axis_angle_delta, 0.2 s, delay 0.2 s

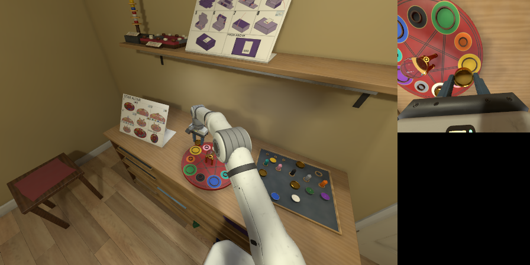R 530 553 111, 0 0 -100, 0 100 0, 45. Base. Camera -5 197 743, 63 42 -65, 55 -83 0

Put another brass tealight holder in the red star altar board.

position: -0.2 2.1 -5.4; rotation: 0.90 -0.44 -0.01 0.3; gripper: 3.6
base: 0.0 0.0 0.0
